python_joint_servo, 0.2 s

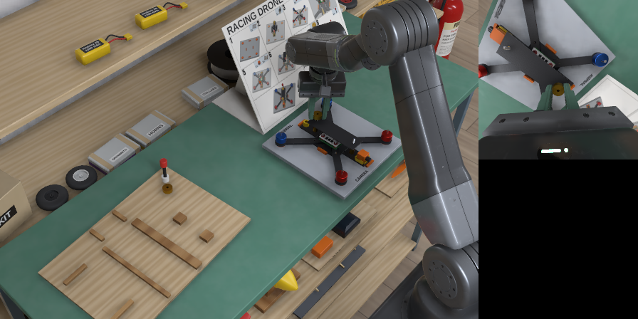R joints 19 51 69 0 60 -155, 595 -255 937, 0 1 -100, 70 72 0, 22. Torso joints 497. Base. Camera -73 733 2004, 47 -50 -73, -72 -70 1
arm.servo_j([0.336, 0.889, 1.211, 0.005, 1.044, -2.709])
arm.gripper.move(0.022)
torso.move(0.497)
base.move(0.000, 0.000, 0.000)

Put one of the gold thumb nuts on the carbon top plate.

arm.servo_j([0.335, 0.896, 1.213, 0.005, 1.035, -2.708])
arm.gripper.move(0.000)
